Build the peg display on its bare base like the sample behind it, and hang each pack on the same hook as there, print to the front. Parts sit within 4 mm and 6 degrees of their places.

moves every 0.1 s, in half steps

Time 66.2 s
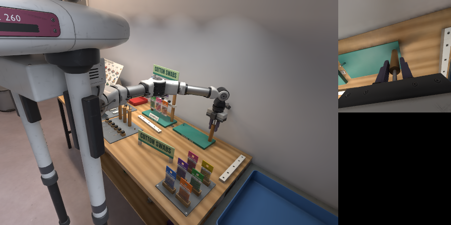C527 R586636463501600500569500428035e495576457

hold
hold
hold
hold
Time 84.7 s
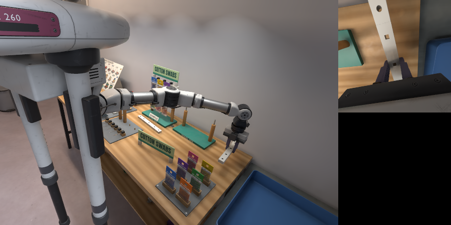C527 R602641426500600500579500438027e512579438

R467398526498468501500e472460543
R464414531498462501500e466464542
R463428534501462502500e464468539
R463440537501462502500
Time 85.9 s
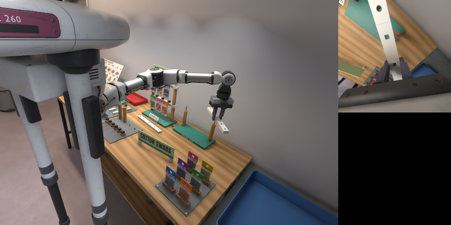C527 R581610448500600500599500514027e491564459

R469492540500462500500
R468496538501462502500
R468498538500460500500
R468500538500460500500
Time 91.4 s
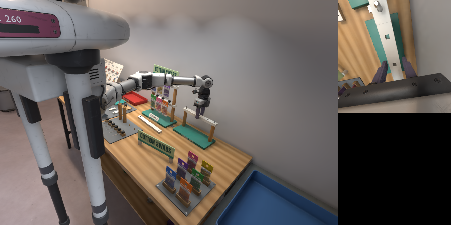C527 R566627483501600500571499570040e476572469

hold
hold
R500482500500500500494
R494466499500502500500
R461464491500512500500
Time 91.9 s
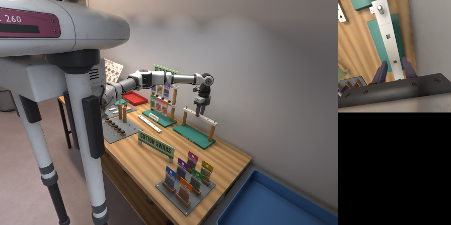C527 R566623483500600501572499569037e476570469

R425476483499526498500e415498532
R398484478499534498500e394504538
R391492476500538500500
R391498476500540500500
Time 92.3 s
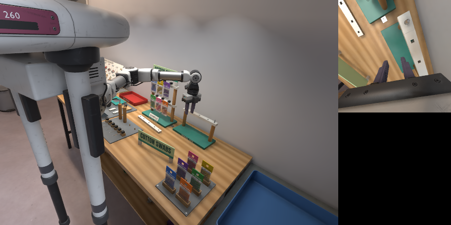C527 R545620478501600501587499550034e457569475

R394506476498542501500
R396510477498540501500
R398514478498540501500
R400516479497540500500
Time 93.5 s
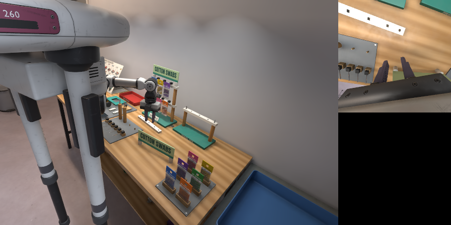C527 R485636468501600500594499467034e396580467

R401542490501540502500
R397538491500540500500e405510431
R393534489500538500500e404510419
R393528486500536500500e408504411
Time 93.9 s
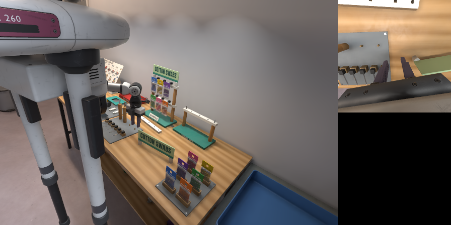C527 R464644466501600500582499442034e376582453

R399520487501532502500
R417514488500526503500
R440506492498518501500
R468502494
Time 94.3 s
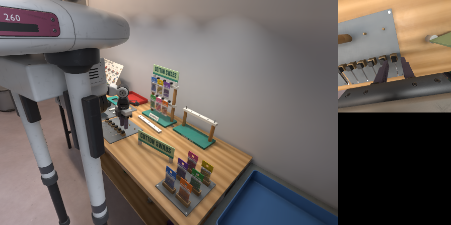C527 R448647463500600499571499430034e363580437

R489500498500502500500
hold
hold
hold
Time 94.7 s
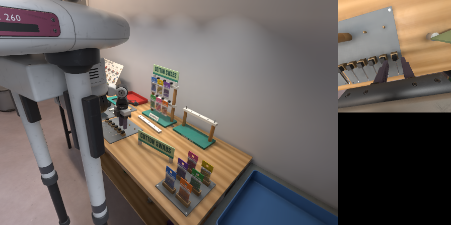C527 R448647463500600499571499430034e362580436

R499520498
R499540498
R499548498
R500542500e502524499
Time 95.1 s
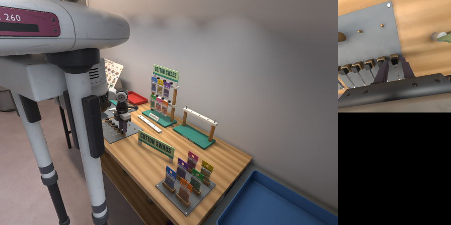C527 R448654463500600499571499430034e362582436

R500526500e500520497
R500512500
hold
hold
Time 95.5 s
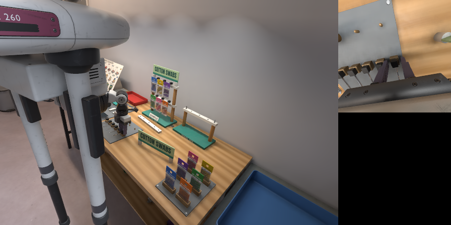C527 R448657463500600499571499430034e362585435

R500498500501502502466
hold
R500500500500500500500
hold
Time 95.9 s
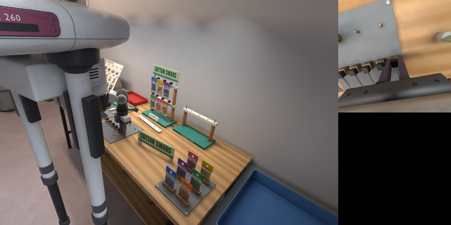C527 R448656463500600500571500429016e362585436

hold
hold
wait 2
R500482500
R506464501
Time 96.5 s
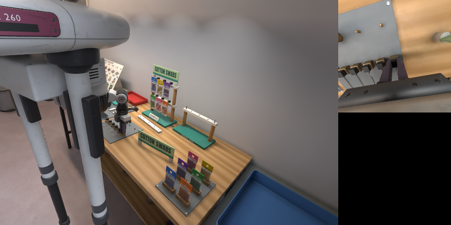C527 R448654463500600500571500429015e362584436

R538456505
R576462509
R602466515e579506596
R609468514
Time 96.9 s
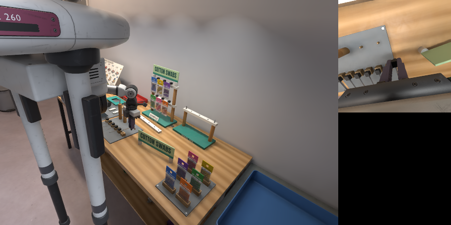C527 R463646465500600500571500429015e372582448

R611466513
R612466515
R614466514
R613468512
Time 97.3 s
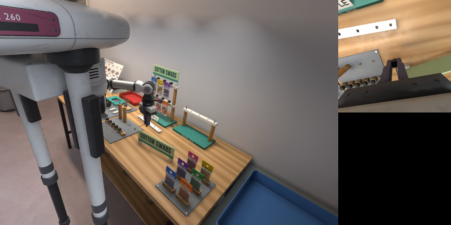C527 R487639468500600500571500429015e393580465

R611466513500502500500
R611466513e611490543
R613464512
R611466510500500500500
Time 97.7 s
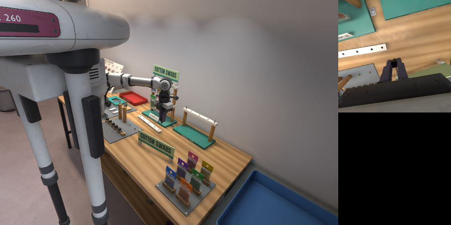C527 R510632470500600500570500429015e416578475

R611464510
R610464509
R610462509
R609462507
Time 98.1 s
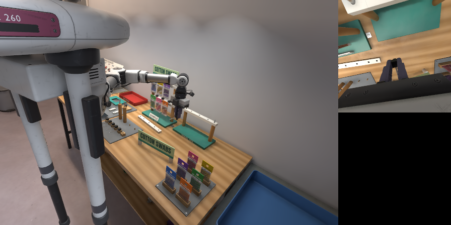C527 R533624472499600499570500429015e439573477

R611462506
R611462503
R613466499500502500500
R612474498
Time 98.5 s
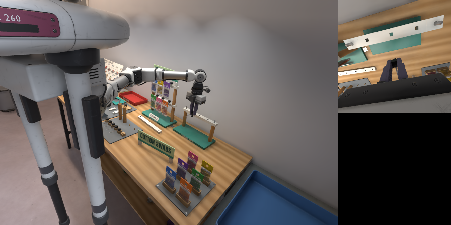C527 R556616472499600499570500428015e463568474

R612488498
R605502498
R586510499
R561510502
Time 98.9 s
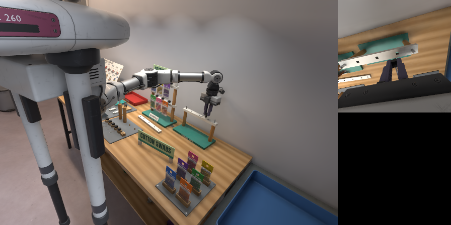C527 R574616471500600499570500428015e484567464

R532506504
hold
hold
hold
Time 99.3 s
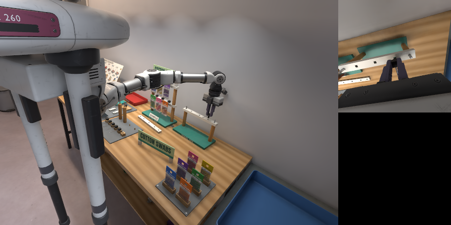C527 R578616472500600500570500428015e488567462

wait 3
R500502500
R500504497502500499500
R500508497
R500510500
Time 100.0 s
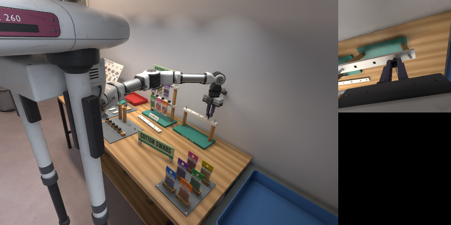C527 R578617471501600500570500428015e488567462

R500512500
R500514500
R500514500
R500512500
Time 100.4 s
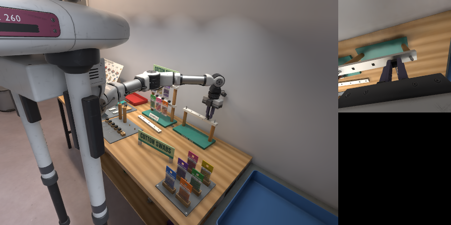C527 R578620471501600500570500428015e488568462

R500510500
R500510500
R500512500
R500510500
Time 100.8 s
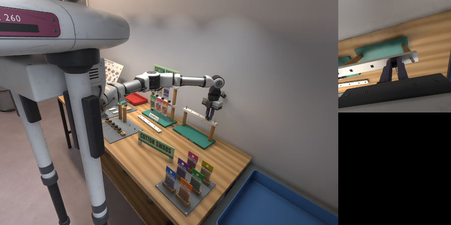C527 R578622471501600500570500428015e487570462

R500506500
hold
hold
R500504500500500500515
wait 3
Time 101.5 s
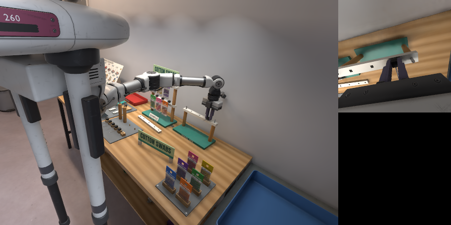C527 R578623471501600501570500428023e487570463

hold
hold
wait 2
R500484500500500500504
R494468499
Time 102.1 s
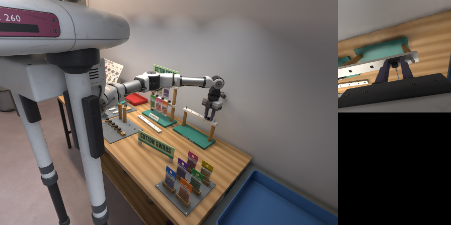C527 R578622471501600500570500428030e487570463

R466460495
R431464491e432492539
R403476489
R390486488
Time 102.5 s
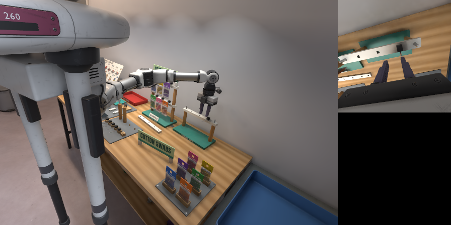C527 R566615470501600501570500428034e475567469

R386498489
R384502490
R384510493
R386516496
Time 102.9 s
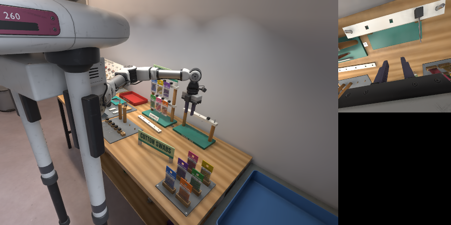C527 R543616468501600501570500428034e452568476

R387524498
R387528498
R388532500498498501500
R390534501
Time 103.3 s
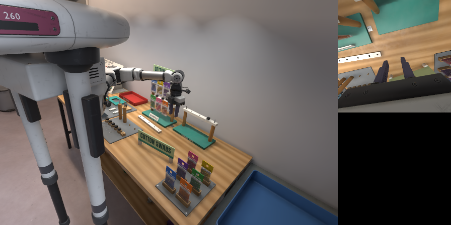C527 R520621468501600501570500429034e430571477

R391536503
R391538503
R394540503500500500500e391532466
R395542505
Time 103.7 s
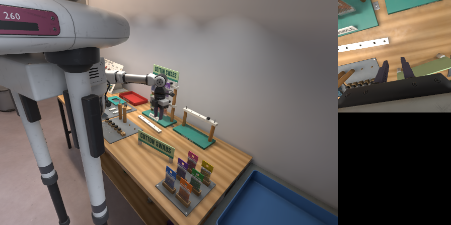C527 R498629469501600500570500429034e407576472

R395542505
R393540506
R393540506
R393540506
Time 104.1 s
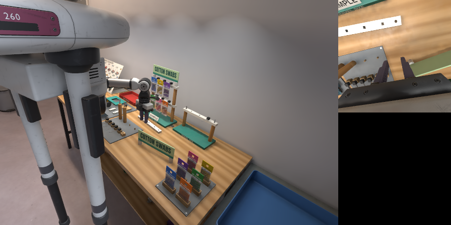C527 R476638470501600500570500429034e385581460

R394538503
R392534502e415514414
R394528500
R401522500500498500500
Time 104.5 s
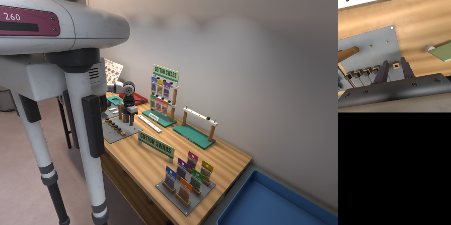C527 R454645470500600500570500429034e367583443

R418512500
R442506498
R469502498
hold
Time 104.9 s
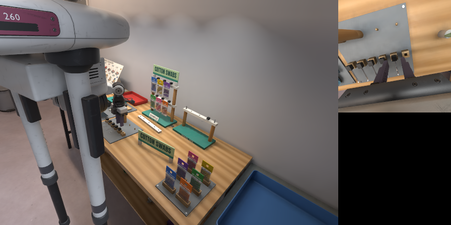C527 R441647470501600500571500430034e359582431

hold
hold
hold
R497520500
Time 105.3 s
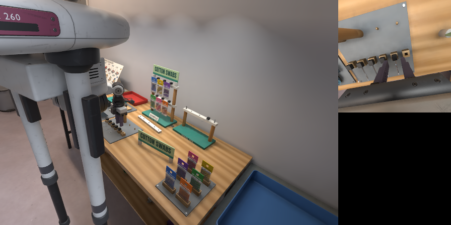C527 R441647470500600500571500430034e359582431

R494538499498500501500e500520497
R496548498e503530498
R500542500
R500526500
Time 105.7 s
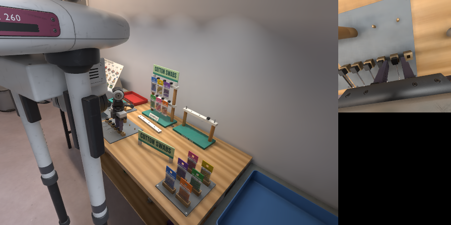C527 R440655470500600499571500430034e359587430

R500510500
hold
hold
R500500500500500500466
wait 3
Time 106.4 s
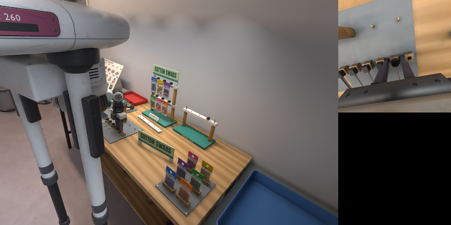C527 R440656470500600499571500430027e359587430

hold
hold
hold
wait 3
R500482500
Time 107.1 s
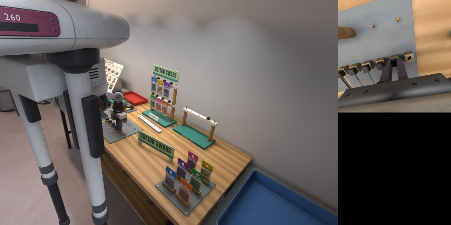C527 R440656470500600499571500430015e359587430

R506464501
R537456503
R574460503
R598464505e567500592
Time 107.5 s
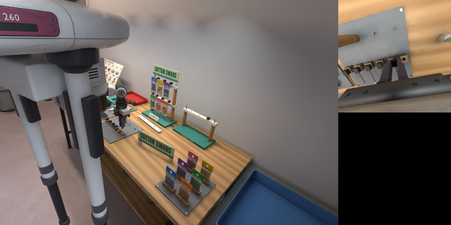C527 R447649470500600499571500430015e363584437

R607466508500502500500e577502595
R610468509e587502592
R610468509
R609468510
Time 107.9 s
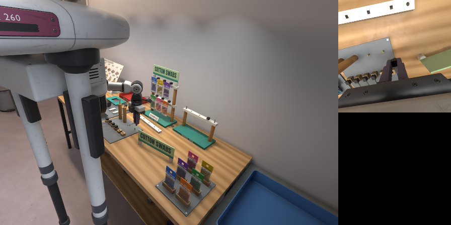C527 R470642472499600499570500429015e380584456

R609468510
R609466510500500500500
R609466510
R608468513
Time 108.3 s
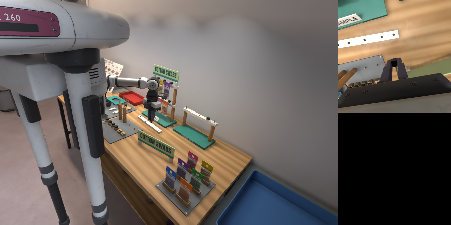C527 R492635474499600499570500429015e402580470

R608468513e609490537
R608468513
R609468514500502500500
R608468516
